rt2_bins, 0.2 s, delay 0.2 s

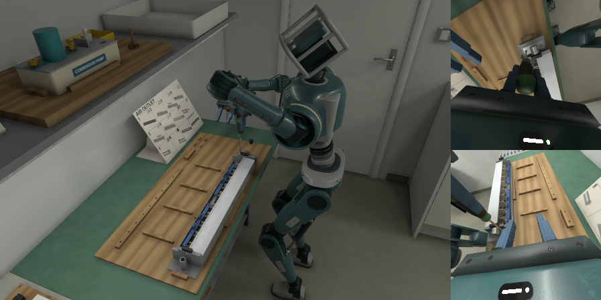R 440 -19 1017, 0 87 -50, 100 0 0, 44. L 327 42 1041, 0 -1 -100, -82 58 0, 29. Base. Camera -116 1262 1828, 32 -75 -58, -93 -37 -3

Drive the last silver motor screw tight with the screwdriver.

0 128 128 128 128 128 128 152 128 128 134 129 127 134 255 128 128 128
